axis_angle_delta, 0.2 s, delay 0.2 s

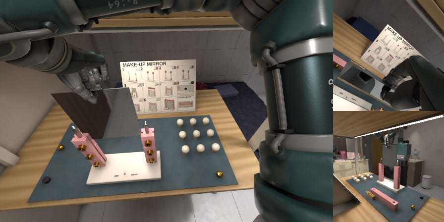R 432 68 387, 4 -7 -100, 96 -26 5, 0, tips 15 39 124, 24 52 126, 7 53 125, -10 43 56, -22 42 51. Base. Head -17 45. Camera 131 -26 593, 68 -21 -71, -29 -96 0

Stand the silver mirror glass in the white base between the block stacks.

position: -0.3 -0.7 -3.4; rotation: 0.77 -0.64 -0.03 2.2; thumb: 0.2 1.8 -0.6; index: -0.3 -1.1 -0.4; middle: -0.1 -0.9 -0.5; ring: 0.0 -0.1 0.0; little: 0.1 -0.1 0.1
base: 0.0 0.0 0.0
